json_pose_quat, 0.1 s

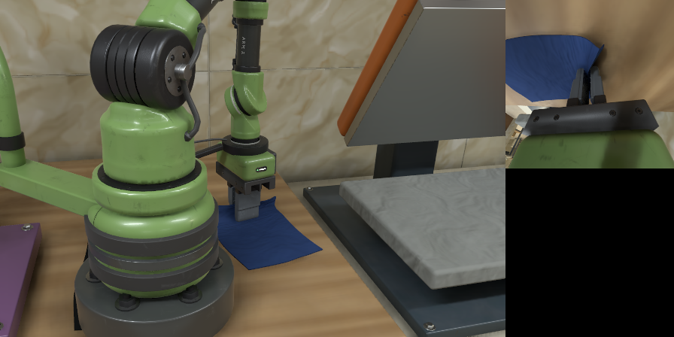R 239 27 13, 0 0 -100, 49 87 0, 8. Camera -359 -327 369, 80 46 -38, 50 -86 3
{"arm": {"position": [0.239, 0.027, 0.013], "rotation": [0.000, 0.254, 0.967, -0.001], "gripper": 0.008}}

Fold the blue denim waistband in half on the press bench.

{"arm": {"position": [0.236, 0.022, 0.020], "rotation": [0.000, 0.254, 0.967, -0.002], "gripper": 0.007}}
